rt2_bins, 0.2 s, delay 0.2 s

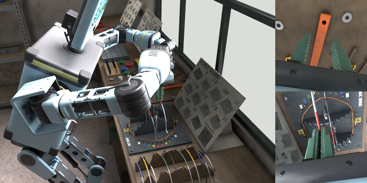R 458 -26 223, 0 0 -100, -95 -31 0, 3. L 497 418 72, -1 0 -100, -30 95 0, 40. Base. Camera 464 -1029 868, -8 85 -52, 100 8 -4

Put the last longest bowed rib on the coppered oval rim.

0 120 150 107 128 128 128 255 128 128 128 128 128 128 163 128 128 128
